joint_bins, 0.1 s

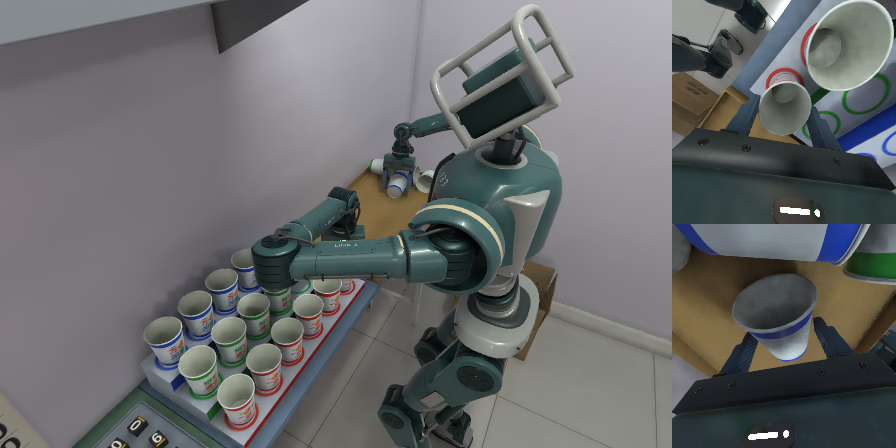R joints 93 74 -117 87 -70 67 85, 415 -426 887, -5 28 -96, -98 -18 0, 79. L joints 89 36 -101 123 -96 81 -152, 341 102 947, -1 1 -100, 86 50 -1, 64. Torso joints 436. Base. Camera -64 815 1703, 41 -69 -60, -86 -51 -1

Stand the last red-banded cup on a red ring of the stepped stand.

128 128 128 128 128 128 128 117 128 128 128 128 128 128 128 190 128 128 128 128
